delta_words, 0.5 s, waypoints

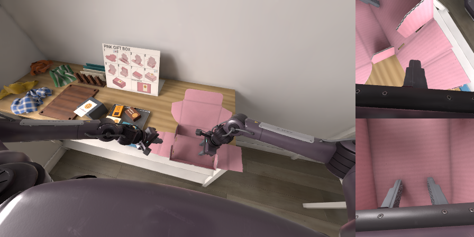R 129 676 268, -30 95 6, 21 0 98, 46. L -94 628 293, 54 80 24, -67 59 -46, 0. Base. Head 12 55. Camera 1553, 0 82 57, 100 0 0

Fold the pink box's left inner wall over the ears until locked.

R right 1 down 9 tipaway 0 open 1 L left 26 up 3 near 23 tipaway 16 cw 15 tipleft 4 open 1 B500500500
